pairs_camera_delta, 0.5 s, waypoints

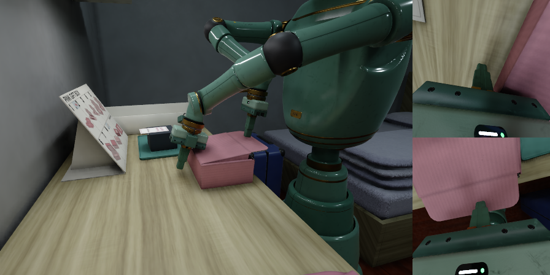R 146 -14 850, -18 95 25, -25 -29 93, 0. L -85 89 788, -31 93 21, 91 23 34, 0. Base. Camera 355, -1 -95 -30

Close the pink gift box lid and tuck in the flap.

R: position x=+0 y=+0 z=+1 | L: position x=+3 y=+10 z=+4 rotation rx=+0.0 ry=+0.1 rz=-0.1
